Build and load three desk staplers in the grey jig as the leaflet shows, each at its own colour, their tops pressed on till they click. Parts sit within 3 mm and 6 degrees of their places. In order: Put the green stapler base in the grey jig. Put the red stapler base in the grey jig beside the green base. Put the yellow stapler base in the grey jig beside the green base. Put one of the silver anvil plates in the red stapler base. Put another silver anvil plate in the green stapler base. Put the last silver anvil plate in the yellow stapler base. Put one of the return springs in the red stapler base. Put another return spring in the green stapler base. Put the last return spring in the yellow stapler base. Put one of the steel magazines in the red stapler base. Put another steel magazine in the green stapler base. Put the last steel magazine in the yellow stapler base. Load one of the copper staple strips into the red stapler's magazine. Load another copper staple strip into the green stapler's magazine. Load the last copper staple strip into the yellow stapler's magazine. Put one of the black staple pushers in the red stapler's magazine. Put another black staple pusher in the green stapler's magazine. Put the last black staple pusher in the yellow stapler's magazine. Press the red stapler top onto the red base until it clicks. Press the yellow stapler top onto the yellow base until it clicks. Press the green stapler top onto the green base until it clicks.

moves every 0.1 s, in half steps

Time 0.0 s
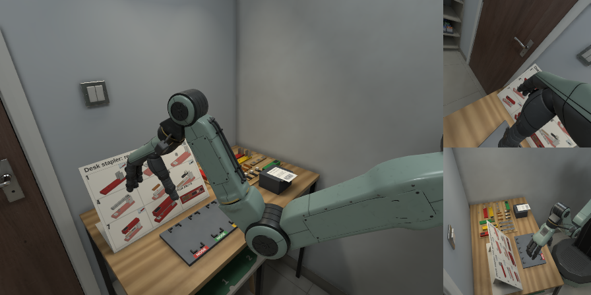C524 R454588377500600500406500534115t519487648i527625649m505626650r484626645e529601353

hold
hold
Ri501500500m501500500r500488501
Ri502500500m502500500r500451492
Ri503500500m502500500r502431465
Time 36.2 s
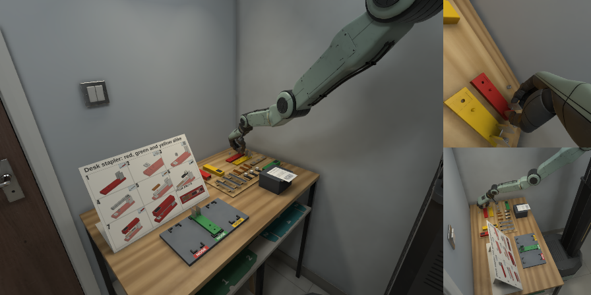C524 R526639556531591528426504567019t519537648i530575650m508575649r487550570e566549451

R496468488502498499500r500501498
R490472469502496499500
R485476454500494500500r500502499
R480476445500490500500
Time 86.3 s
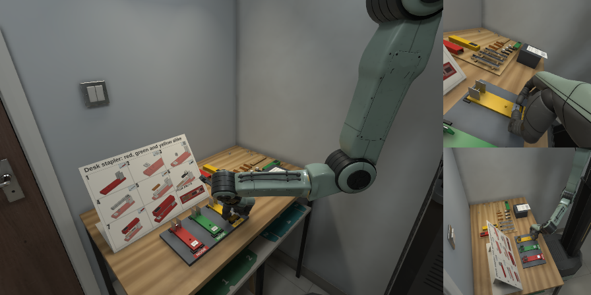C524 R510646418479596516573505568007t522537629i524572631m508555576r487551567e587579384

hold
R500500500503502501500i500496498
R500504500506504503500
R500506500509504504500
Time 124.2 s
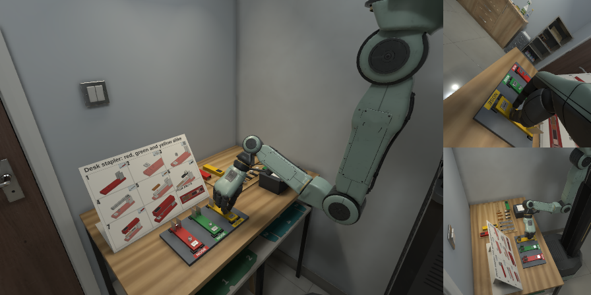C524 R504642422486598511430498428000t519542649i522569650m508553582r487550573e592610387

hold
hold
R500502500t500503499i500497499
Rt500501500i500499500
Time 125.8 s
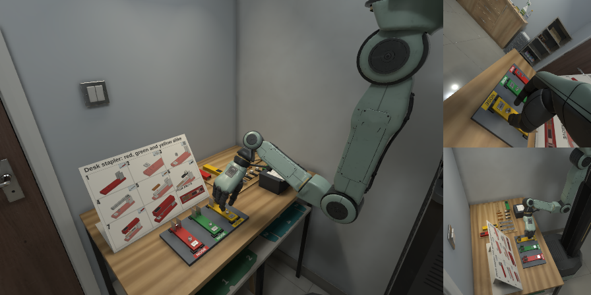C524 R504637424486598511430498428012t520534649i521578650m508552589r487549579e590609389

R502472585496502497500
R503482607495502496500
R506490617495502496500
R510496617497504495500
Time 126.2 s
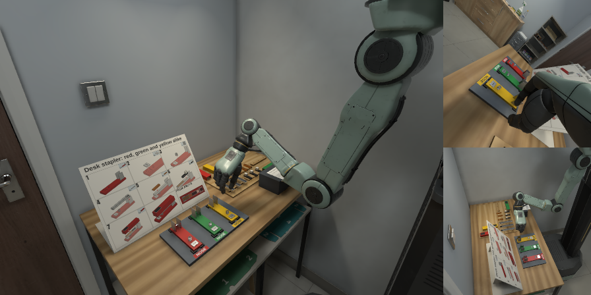C524 R505632446488599508429497429013t520534649i520579650m508552589r487549579e580607404

R514500617496504493500
R519504617494504492500
R524510614493504490500
R530516611493504490500
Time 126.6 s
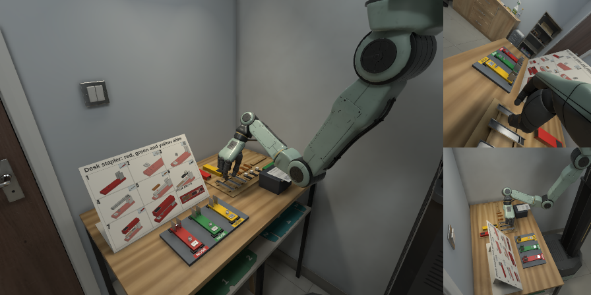C524 R509633471494600502427497431013t519533649i520579650m508552589r487549579e573599423

R531520592495502491500
R532524569497502495500
R523526540
R511526517501500497500
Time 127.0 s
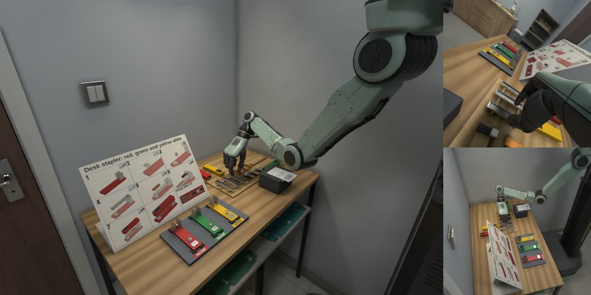C524 R516638487498600498426497433013t519533649i520579650m508552589r487549579e572593435

R502518504
hold
hold
hold
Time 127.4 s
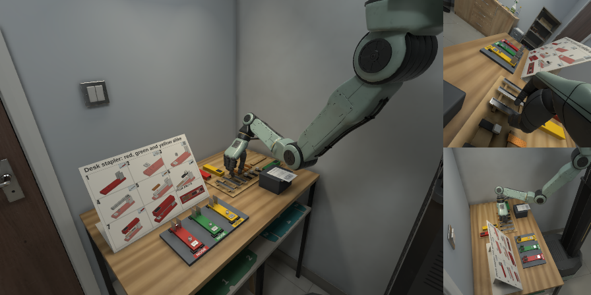C524 R516641487499600498426498432013t519533649i520579650m508552589r487549579e572593435

R500510500
R500522500
R500524500
R500518500
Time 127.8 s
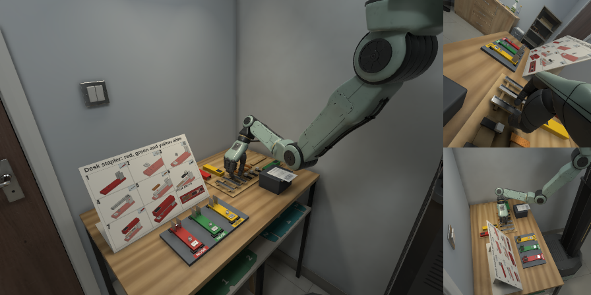C524 R516644487499600498426498432013t519533649i520579650m508552589r487549579e572593435

R500512500
R500508500
hold
hold
Rt500502500i500498500
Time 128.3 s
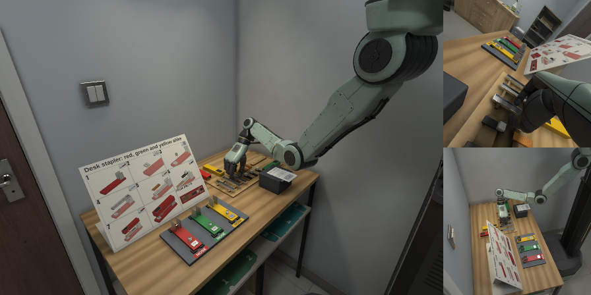C524 R516646488499600499426498432013t520534649i520579650m508552589r487549579e572593435

Rt500506500i501495500
Ri501494500
Rt500505500i501494500
Rt500504500i501495500
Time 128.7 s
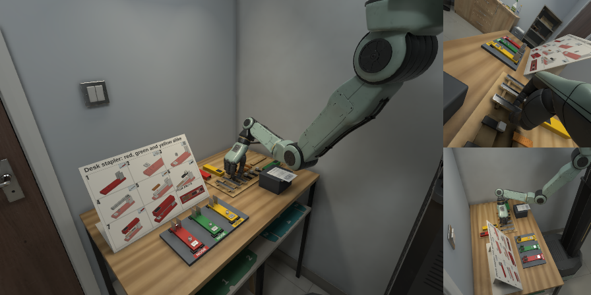C524 R516646488499600499426498432004t520539649i521573651m508552589r487549579e572593435

Rt500501500i500499500
Rt500505498i500495498m500500499r500500499
Rt501510497i501490497m500500496r500500496
Rt501513496i502487496
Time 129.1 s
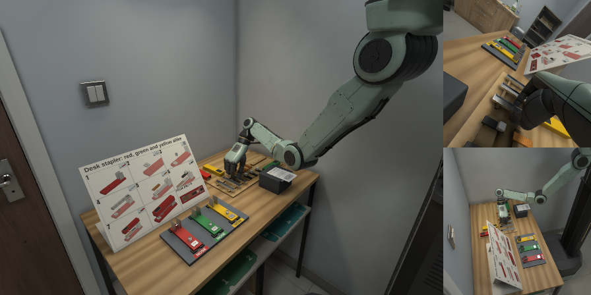C524 R516646488499600499426498432002t520540648i521571650m508552587r487549577e572593435

Ri502488496m500500496r500500496
Rt501513496i502488496m500500496r500500497
Rm500500496r500500497
Rm500500496r500501497
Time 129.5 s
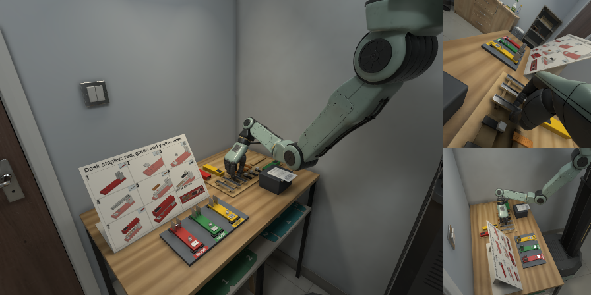C524 R516646488499600499426498432002t519540648i521571650m508553582r487549573e572593435

R500498500
R500482500m500500496r500501497
R497466495
R482458471m500501497r500501497
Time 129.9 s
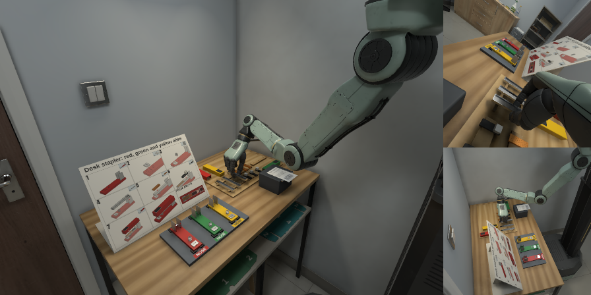C524 R516641486499600499426498433002t519540648i521571650m508553577r487550569e572593435

R468460440
R453464412
R442470395
R439476385
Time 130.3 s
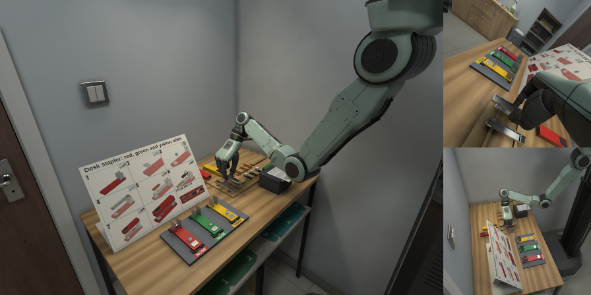C524 R505634467499600499426499432003t519540648i521571650m508554576r487551568e571598424

R439482385
R437484386
R437486386
R439488385
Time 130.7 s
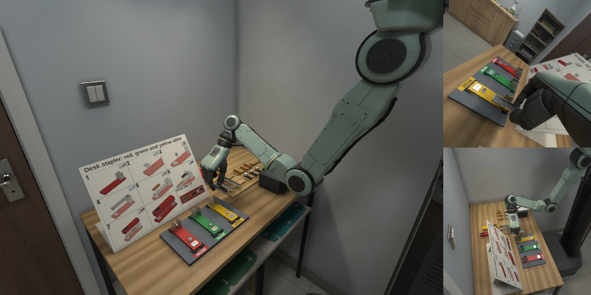C524 R491630441499600499426499432003t519540648i521571650m508554576r487551568e569602411

R439490385
R437492386
R437494386
R437500386
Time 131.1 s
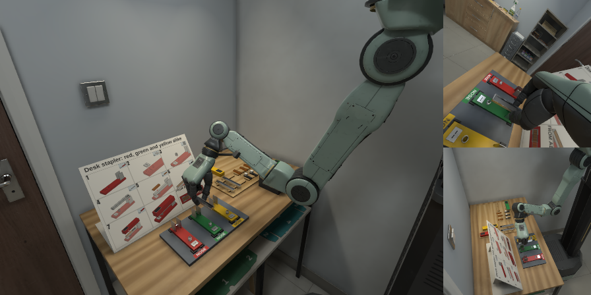C524 R478628416500600499426499432003t519540648i521571650m508554576r487551568e566604402

R438504388
R448508403
R461512426
R475520457
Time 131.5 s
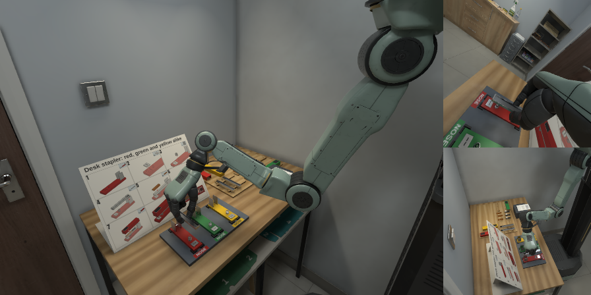C524 R468630397499600499426499432002t519541648i521571650m508554576r487551568e563604396

R488524482
R495518496
hold
R500500500
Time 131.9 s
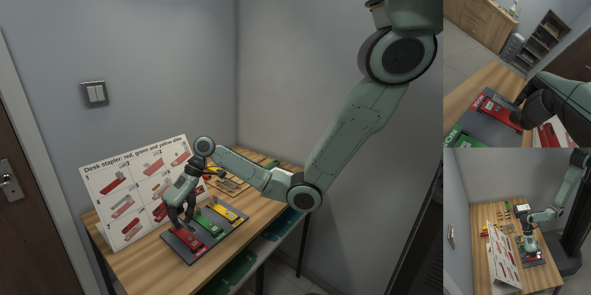C524 R467633396499600499426498432002t519540648i521571650m508554576r487551568e564604395

hold
R500500500
R500506500499502503500
R500514500499504503500
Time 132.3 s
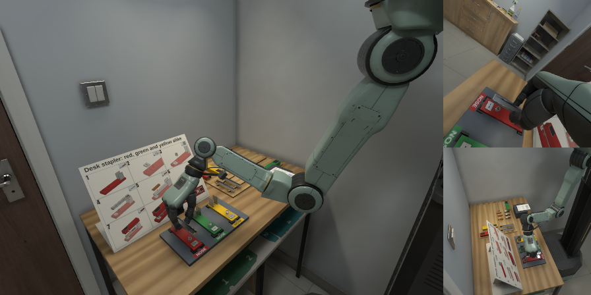C524 R467634395498600498426497433002t519540648i521571650m508554576r487551568e564604394

R500520500498504501500
R500524500
R500524500
R502522499
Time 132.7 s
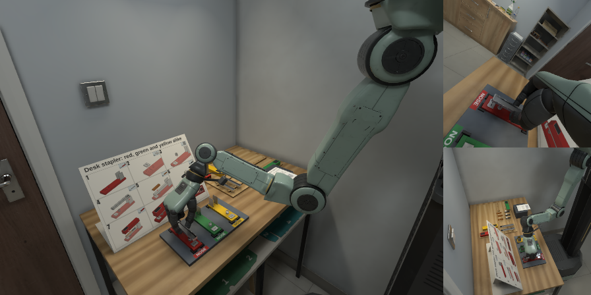C524 R467639395498600497425497434003t519540648i521571650m508554576r487551568e566605394

R500516500
R500512500t503513496r500501500
R500508500
R500506500
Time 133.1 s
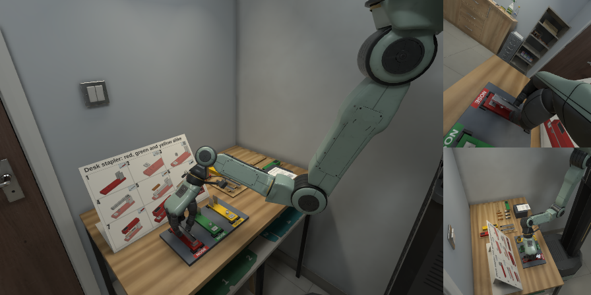C524 R467642395498600498425497434002t520541648i521571650m508554576r487552568e567605394

hold
hold
R501502502500498500500t501506498i501494498
R501500502500496500500t500499500i500499500
Ri500501500
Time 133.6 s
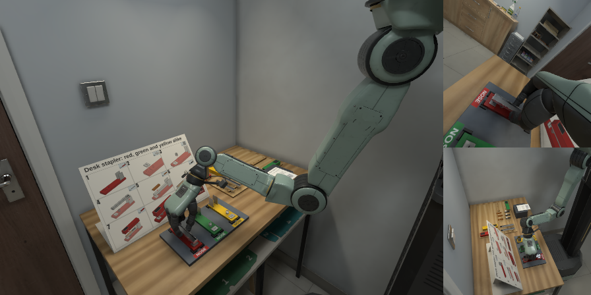C524 R467642395498600497426497433004t520540648i521572650m508554576r487552568e567605394

R500500500
Rt500499500i500501500
Ri500501500
Rt500495500i499505500m500500501r500500501
Rt500495500i499505500m500499506r500498505
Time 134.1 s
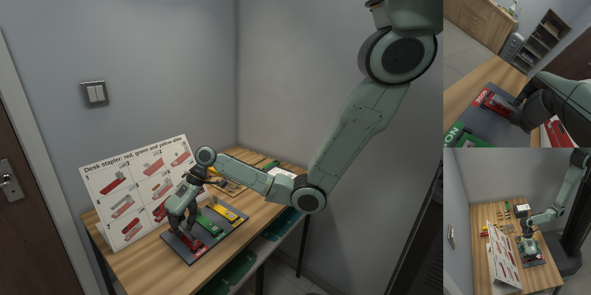C524 R467642395498600497426497433006t520538648i521574650m508554576r487552568e567605394

Rm500499505r500497508
R500496500t500499500m499499509r500497508
R500478500r500499506
R502460504m500500506r500500504
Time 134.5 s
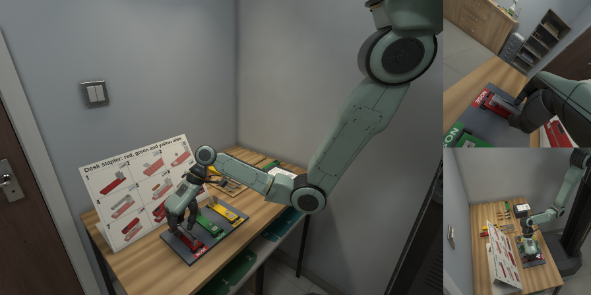C524 R467641395498600497426497433012t520534648i520579650m508552585r487548577e566605394

R514458526
R527464556503500501500m500501502
R539474581504500503500
R549484596504500503500
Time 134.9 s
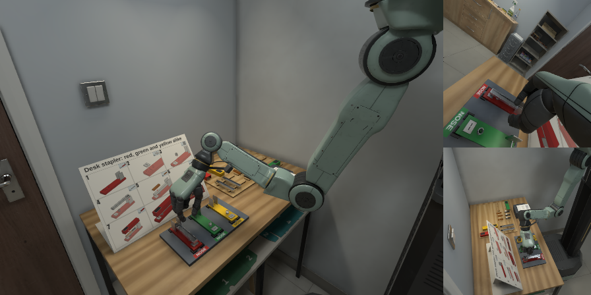C524 R471633404496600499426497433013t520534648i520579650m508552589r487549579e567605397

R553492603504500503500
R554496605506500503500
R552498606506500503500
R554502605506500503500
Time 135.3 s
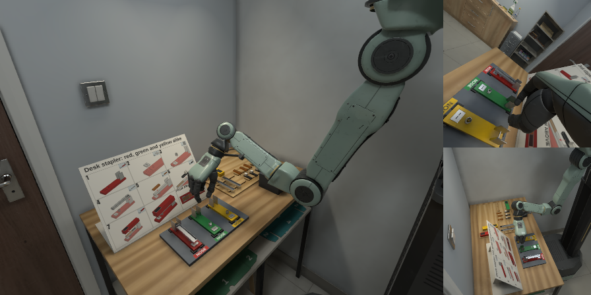C524 R484631430492600502426496433013t520534648i520579650m508553589r487549579e571605403

R554506605506500503500
R554506605506500503500
R554508605508500502500
R553512603508500502500
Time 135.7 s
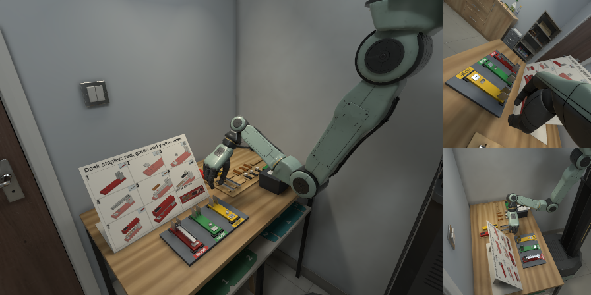C524 R494632450489599506426496433013t520534648i520579650m508553589r487549579e573603411

R554516602505500502500
R553518601505500502500
R545522585505500502500
R534524564
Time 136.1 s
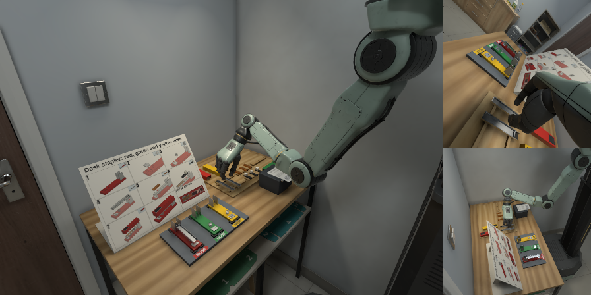C524 R506636474486599509426496432013t520534648i520579650m508553589r487549579e575601421

R518526538503500501500
R507526517
R502516504
R500504500502500499500
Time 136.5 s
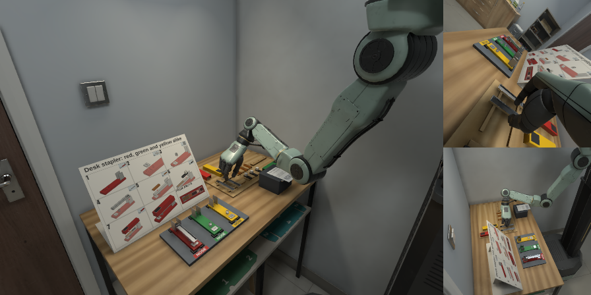C524 R509641479486598510426496432013t520534648i520579650m508553589r487549579e575600423

hold
hold
R500510500
R500522500
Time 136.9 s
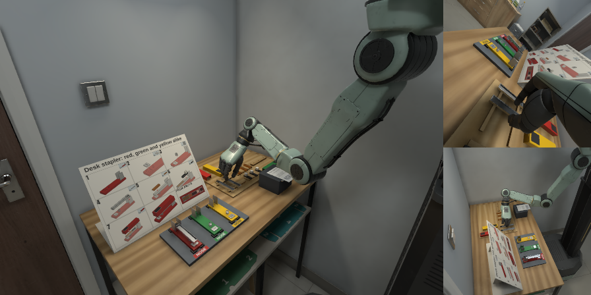C524 R509642479486598511426497432013t520534648i520579650m508553589r487549579e575600423

R500524500
R500518500
R500512500
R500508500
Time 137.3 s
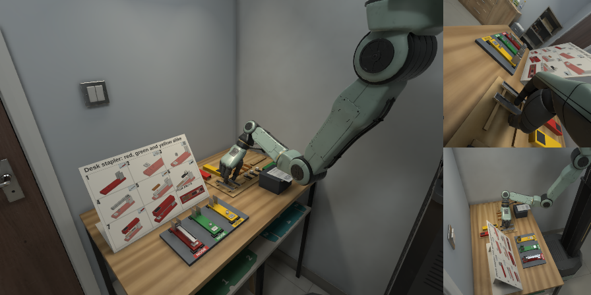C524 R509646480486598511426497432013t520534648i520579650m508553589r487549579e576600422

R500504500
hold
hold
Rt500503501i501495500
Rt500504500i501494500
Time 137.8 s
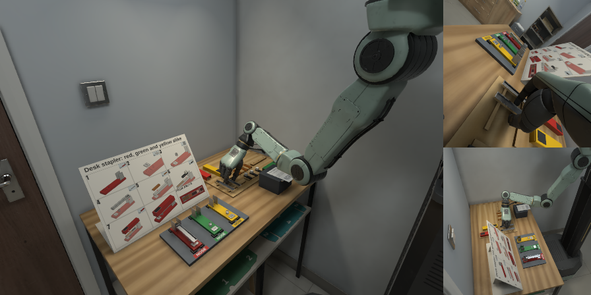C524 R509646480486598511426497432012t520534649i521578650m508553589r487549579e576600422

Rt500505500i501494500
Rt500506500i500494500
Rt500505500i500494500
Rt500501499i500498499
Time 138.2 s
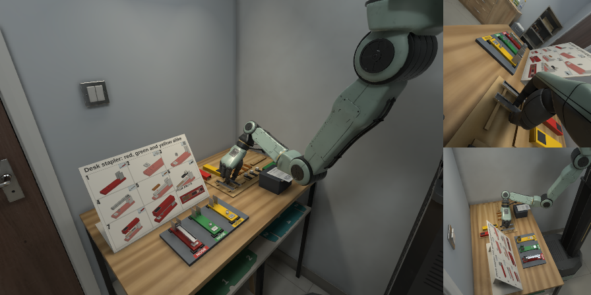C524 R509646480486598511426497432004t519538649i521571651m508553589r487549579e576600422

Rt501506498i501494498m500500499r500500499
Rt501511497i502489496m500500496r500500496
Rt501514496i502487496
Rm500500496r500500496
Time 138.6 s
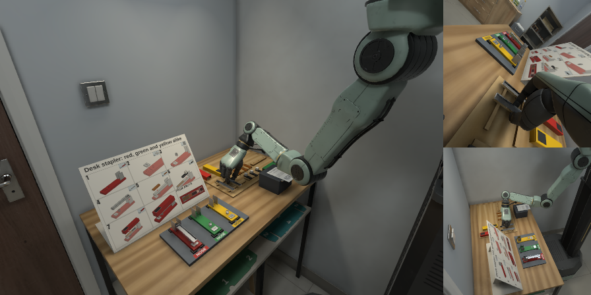C524 R509646480486598511426497432003t519539649i521570650m508553586r487549576e576600422

Rt502514496i502487496m500500496r500500497
Rm500500496r500500497
Rm500500496r500501497
hold
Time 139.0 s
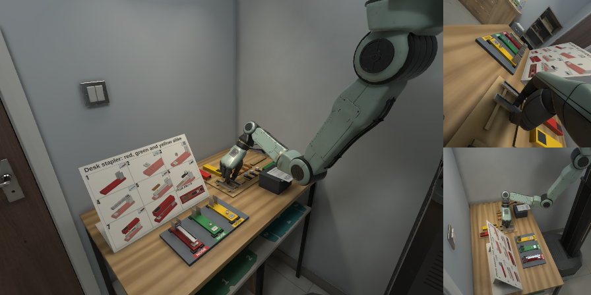C524 R509646480486598511426497432003t519539649i521570650m508553581r487549572e576600422

Rm500500497r500501497
R500492500m500500497r500501497
R500474500
R493460483m500501497r500501498
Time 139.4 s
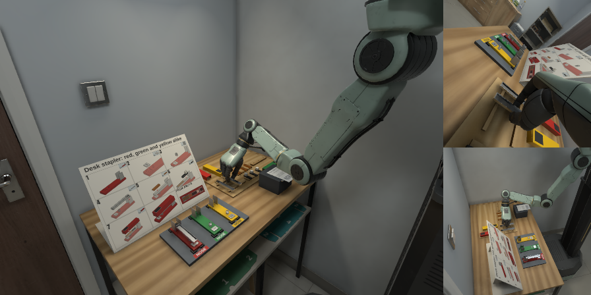C524 R509642479486598511426497432003t519539649i521570650m508553578r487551568e575600423

R484452457t502511497i502489496
R471456425t502510498i502490497r500501499
R461460401t501509498i501492498
R456468387500500500500t501511497i501491497
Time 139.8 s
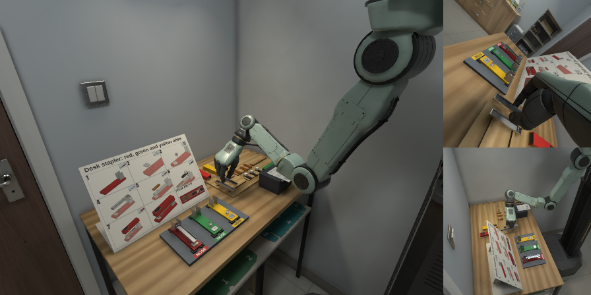C524 R502633461486598512426498432004t519539649i521570651m508554576r487552567e576603414

R454474384t502512497i502489496
R454480384t502513496i502487495
R453484382
R453490382498500501500
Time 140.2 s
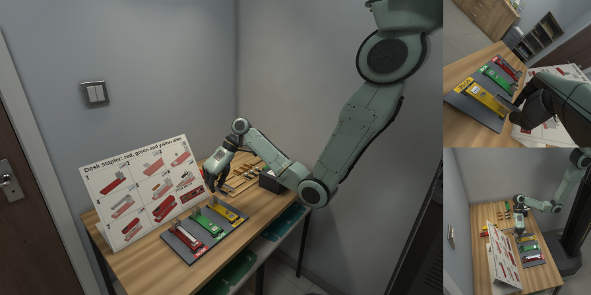C524 R493629439487598512426498433003t519539649i521570650m508554576r487552567e577606402

R453494382
R458500391
R466508410
R475518441
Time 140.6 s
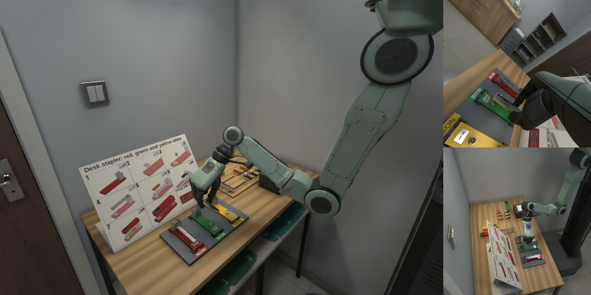C524 R484630414487598512426498433003t519539649i521570650m508554576r487552567e579608394

R487524471
R494522489
R499512498498502501500t502511497i502489497
Rt501507498i501493498
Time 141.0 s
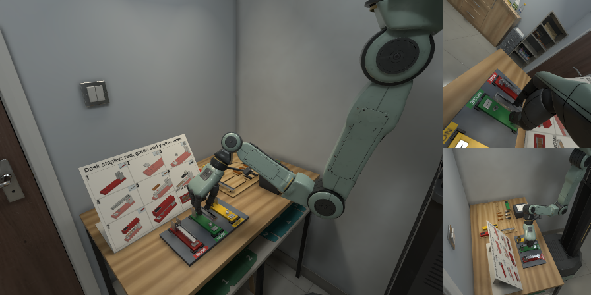C524 R483633411487598511426498433004t519539649i522570650m508554576r487552567e580608392

Rt501506498i501494498m500500501r500500501
Rm500499502r500499502
R500504500
R500510500498500501500m500500502
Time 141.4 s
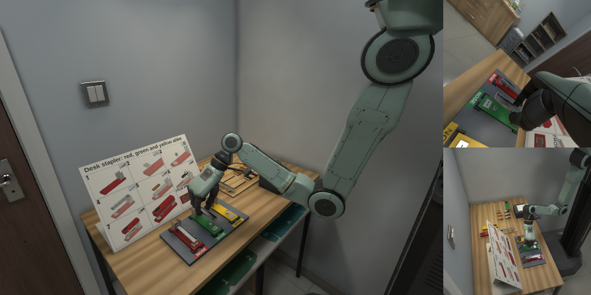C524 R483634411486598511426497433004t519539648i522570650m508553577r487551569e581608392

R500516500
R501522502
R501524502
R500522500
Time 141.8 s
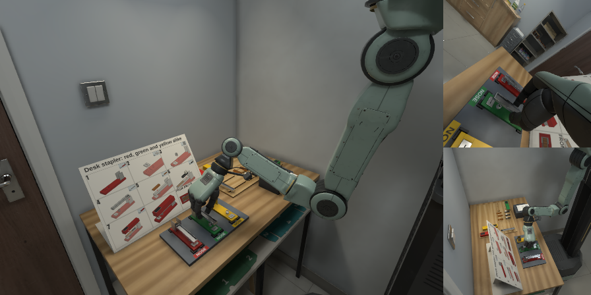C524 R483638411486598510426496433004t519539648i522570650m508554578r487551569e582609391

R500518500
R500514500
R500510500
R500508500
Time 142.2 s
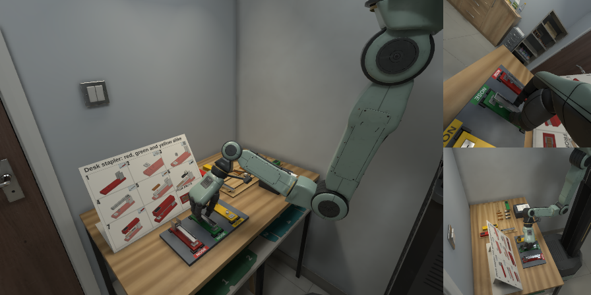C524 R483641411486598510426497433004t519539648i522570650m508554578r487551569e583609391

R500506500
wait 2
R500500500t500503499i500497499
Rt501500500i500499500
R500498500t500499500i500501500
hold
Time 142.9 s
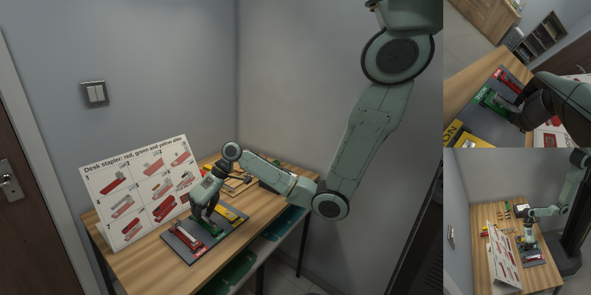C524 R483642411486598510426497433006t519538648i521571650m508554578r487551569e583609391

R500500500t500499500i500501500
Rt500499500i500501500
Rt500495500i499505500
Ri499506500m500500502r500498505
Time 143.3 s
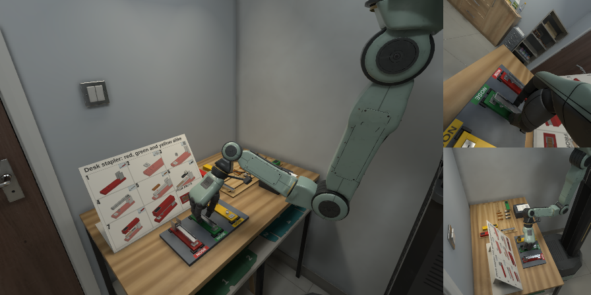C524 R483642411486598510426497433009t519535648i521573650m508554579r487551569e583609391

Rt500497500i499505500m500499508r500498507
R500496500t500501500r500499507
R500478500m500501504r500500505
R502460504t500501500m500500503r500500503
